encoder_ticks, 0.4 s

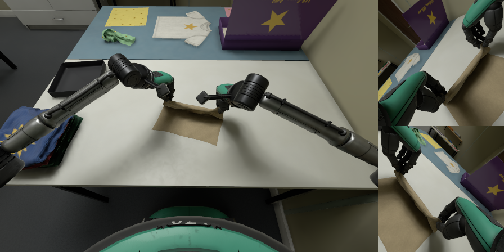R joints 44 45 -57 120 23 -77 57, 477 -110 852, 3 0 -100, 99 10 3, 0, tips 15 42 123, 18 56 125, 4 55 125, -13 50 122, -28 52 109. L joints 47 39 -53 104 45 -62 17, 527 80 853, 3 -2 -100, -83 56 -4, 0, tips 14 -45 122, 23 -53 126, 4 -53 125, -13 -47 121, -28 -49 109. Torso joints 259. Base. Head 0 51. Camera 121 0 1298, 54 0 -84, 0 -100 0
2546,2556,1398,3408,2315,1168,2692,0,15,42,123,18,56,125,4,55,125,-13,50,122,-28,52,109,2585,2496,1450,3234,2555,1347,2246,0,14,-45,122,23,-53,126,4,-53,125,-13,-47,121,-28,-49,109,259,0,0,2048,2048,2629

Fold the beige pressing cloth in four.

2523,2558,1387,3432,2299,1154,2711,0,19,67,111,20,40,119,5,48,121,-13,50,122,-27,53,109,2554,2524,1448,3272,2544,1349,2263,1,19,-68,110,19,-35,118,5,-44,121,-13,-47,121,-27,-49,109,259,0,0,2048,2048,2629
